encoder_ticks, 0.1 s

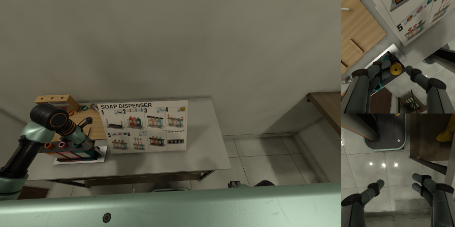R joints -58 31 134 17 -72 22, 129 -303 818, 0 0 -100, 100 0 0, 59, tips 0 -39 145, 12 38 146, -12 38 146. L joints -6 47 124 50 -107 74, 364 360 964, 0 0 -100, -66 -75 0, 30, tips 0 24 146, 12 -23 147, -12 -23 147. Torso joints 796. Base. Camera 122 -3 1545, 56 -3 -83, -5 -100 0
1388,2405,3569,2237,1224,2301,59,0,-39,145,12,38,146,-12,38,146,1979,2583,3462,2615,829,2891,30,0,24,146,12,-23,147,-12,-23,147,796,0,0,2048

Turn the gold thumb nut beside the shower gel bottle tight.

1388,2405,3570,2237,1223,2301,60,0,-39,145,12,39,147,-12,39,147,1981,2580,3461,2613,828,3210,30,0,24,146,12,-23,147,-12,-23,147,796,0,0,2048
